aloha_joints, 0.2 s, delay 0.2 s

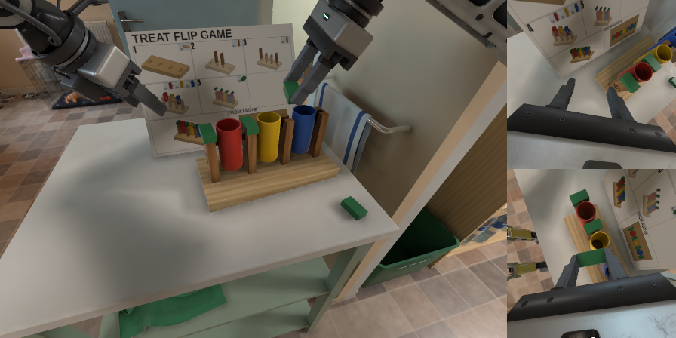R joints 94 38 -66 86 -75 91 -41, 498 -112 222, 10 46 -88, 99 3 13, 46. L joints 92 50 -70 106 -96 78 22, 516 153 196, 47 -33 -82, -57 -82 0, 59. Torso joints 347. Base. Camera 123 -7 377, 74 -6 -67, -9 -100 0
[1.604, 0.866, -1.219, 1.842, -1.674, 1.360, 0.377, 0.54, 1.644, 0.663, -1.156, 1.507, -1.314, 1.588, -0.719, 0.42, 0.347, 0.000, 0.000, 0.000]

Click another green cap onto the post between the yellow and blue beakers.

[1.605, 0.866, -1.219, 1.843, -1.673, 1.360, 0.377, 0.54, 1.607, 0.468, -1.186, 1.049, -1.250, 1.740, -1.141, 0.31, 0.347, 0.000, 0.000, 0.000]
